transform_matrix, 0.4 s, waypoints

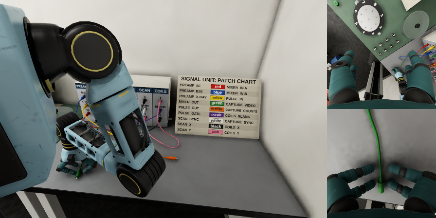R 285 -153 -7, 3 -1 -100, -34 -94 -1, 24, tips 19 -20 109, 19 20 109, -19 20 109, -19 -20 109. L 547 107 361, 0 0 -100, 29 -96 0, 112, tips 19 66 131, 19 -66 131, -19 -66 131, -19 66 131. Base. Camera -256 -198 520, 76 -44 -48, -49 -87 3
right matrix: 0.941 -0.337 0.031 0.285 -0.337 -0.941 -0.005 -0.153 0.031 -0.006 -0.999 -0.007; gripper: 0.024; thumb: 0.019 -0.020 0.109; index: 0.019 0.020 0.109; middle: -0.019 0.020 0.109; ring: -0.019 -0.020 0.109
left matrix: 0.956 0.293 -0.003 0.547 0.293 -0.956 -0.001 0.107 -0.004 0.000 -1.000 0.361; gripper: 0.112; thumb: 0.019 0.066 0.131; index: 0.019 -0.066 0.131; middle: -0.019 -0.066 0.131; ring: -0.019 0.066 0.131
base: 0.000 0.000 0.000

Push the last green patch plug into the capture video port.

right matrix: 0.941 -0.337 0.034 0.285 -0.337 -0.941 -0.006 -0.154 0.034 -0.006 -0.999 -0.012; gripper: 0.008; thumb: 0.019 -0.011 0.109; index: 0.019 0.012 0.109; middle: -0.019 0.012 0.109; ring: -0.019 -0.013 0.109
left matrix: 0.956 0.293 -0.004 0.547 0.293 -0.956 0.000 0.107 -0.004 -0.001 -1.000 0.361
